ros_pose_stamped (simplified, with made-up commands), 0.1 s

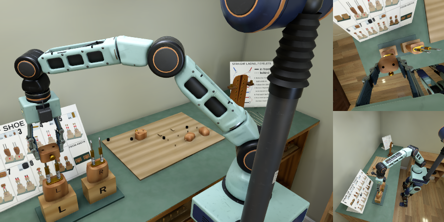R 461 450 297, 7 0 -100, 0 -100 -1, 58. Base. Camera -309 594 811, 69 -55 -47, -61 -79 3
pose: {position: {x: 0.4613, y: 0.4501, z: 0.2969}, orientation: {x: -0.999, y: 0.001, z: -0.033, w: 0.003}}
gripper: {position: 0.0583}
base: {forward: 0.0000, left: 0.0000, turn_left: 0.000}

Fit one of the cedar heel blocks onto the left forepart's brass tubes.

pose: {position: {x: 0.4622, y: 0.4481, z: 0.2969}, orientation: {x: -1.000, y: 0.002, z: -0.011, w: 0.016}}
gripper: {position: 0.0486}
